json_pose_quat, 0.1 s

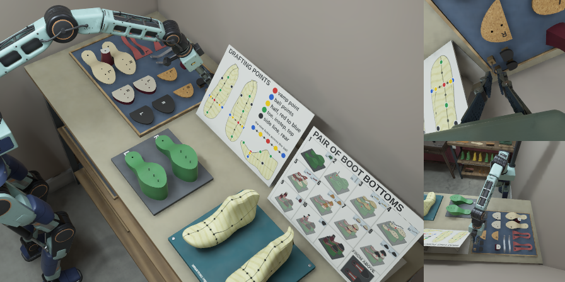R 806 -203 92, 45 -12 -88, 26 96 1, 16. Base. Camera 8 -1260 1323, 39 50 -77, 79 -61 1
{"arm": {"position": [0.806, -0.203, 0.092], "rotation": [0.240, 0.130, 0.962, -0.028], "gripper": 0.016}, "base": [0.000, 0.000, 0.000]}

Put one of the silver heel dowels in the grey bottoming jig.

{"arm": {"position": [0.805, -0.204, 0.080]}}
